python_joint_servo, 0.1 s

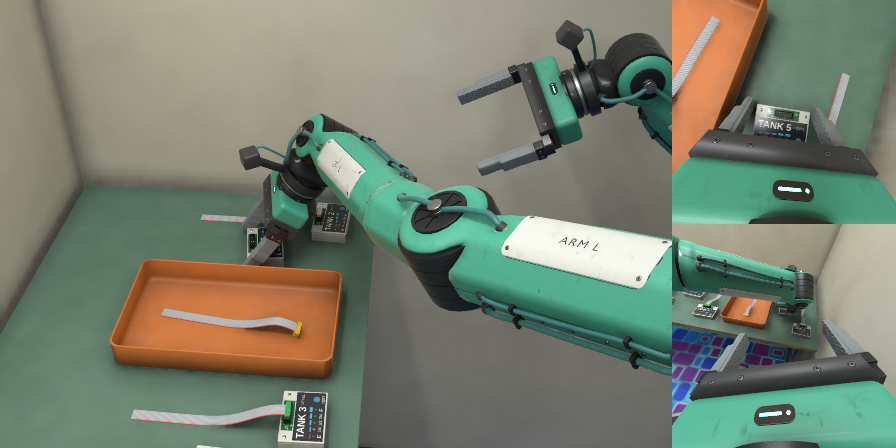R joints 30 11 -31 114 -145 67 -22, 622 25 248, 60 67 -44, 80 -51 31, 110. L joints 66 3 -70 25 27 -71 -93, 850 241 20, 32 47 -82, 82 -57 -1, 87. Torso joints 686. Camera 83 722 788, 59 -50 -63, -64 -77 1
right.servo_j([0.525, 0.195, -0.546, 1.981, -2.537, 1.162, -0.389])
right.gripper.move(0.110)
left.servo_j([1.157, 0.059, -1.223, 0.443, 0.478, -1.242, -1.624])
left.gripper.move(0.087)
torso.move(0.686)

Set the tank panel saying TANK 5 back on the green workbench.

left.servo_j([1.153, 0.103, -1.221, 0.564, 0.475, -1.316, -1.597])
